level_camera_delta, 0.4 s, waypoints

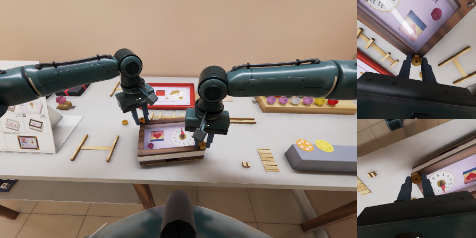R 74 382 289, 0 100 1, -99 0 13, 24. L -132 383 395, 1 100 0, -83 1 -56, 24. Base. Head 0 44. Camera 458, 0 69 72, 100 0 0

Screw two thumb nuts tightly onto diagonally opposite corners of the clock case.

R500500499500501500511 L500500499500501500510 B500500500
